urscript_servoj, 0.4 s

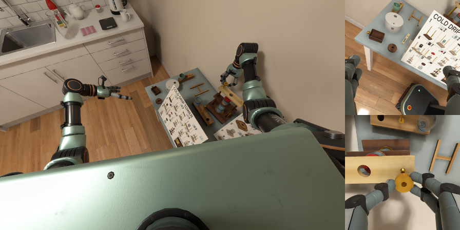R joints 36 26 64 21 -101 -40, 572 -454 282, 0 -1 -100, 88 48 -1, 21, tips 0 -19 146, 12 20 147, -12 18 147. L joints 19 22 83 66 -86 46, 575 216 314, 26 -70 -67, -75 -58 31, 126, tips 0 75 145, 12 -74 147, -12 -74 147. Torso joints 931. Base. Camera 116 -11 890, 42 -7 -90, -16 -99 0
servoj([0.6211, 0.4552, 1.1119, 0.3676, -1.7690, -0.7035]) # right
rq_move(213) # right
set_thumb([0.000, -0.019, 0.146]) # right
set_index([0.012, 0.020, 0.147]) # right
set_middle([-0.012, 0.018, 0.147]) # right
servoj([0.3369, 0.3760, 1.4524, 1.1541, -1.4948, 0.8043]) # left
rq_move(0) # left
set_thumb([0.000, 0.075, 0.145]) # left
set_index([0.012, -0.074, 0.147]) # left
set_middle([-0.012, -0.074, 0.147]) # left
set_torso([0.931])
set_base([0.000, 0.000, 0.0000])

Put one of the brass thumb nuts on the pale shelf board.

servoj([0.5850, 0.4481, 1.1648, 0.3735, -1.7828, -0.6786]) # right
rq_move(243) # right
set_thumb([0.000, -0.008, 0.141]) # right
set_index([0.012, 0.011, 0.144]) # right
set_middle([-0.012, 0.009, 0.144]) # right
